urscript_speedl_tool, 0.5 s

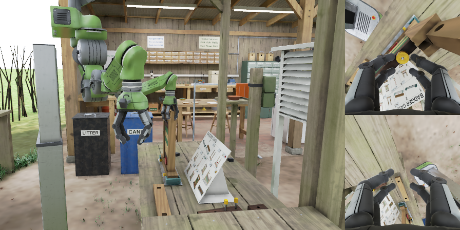R -120 227 837, 1 100 1, -99 1 16, 34, tips 19 -25 147, 18 25 147, -18 24 146, -18 -25 147. L -13 335 1722, 0 100 0, 65 0 76, 33, tips 19 25 147, 18 -25 147, -18 -24 146, -18 24 147. Base. Camera 1364, 0 18 98, 100 -1 0

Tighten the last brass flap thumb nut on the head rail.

speedl(in_tool([0.000, 0.000, 0.000, 0.00, 0.00, 0.00]), a=5) # right
rq_move(186) # right
set_thumb([0.000, 0.000, 0.000]) # right
set_index([0.000, 0.000, 0.000]) # right
set_middle([0.000, 0.000, 0.000]) # right
set_ring([0.000, 0.000, 0.000]) # right
speedl(in_tool([0.001, -0.009, -0.001, 0.00, 0.01, 0.54]), a=5) # left
rq_move(214) # left
set_thumb([0.000, -0.006, 0.000]) # left
set_index([0.000, 0.008, 0.000]) # left
set_middle([0.000, 0.005, 0.000]) # left
set_ring([0.000, -0.005, 0.000]) # left
set_base([0.000, 0.000, 0.000])
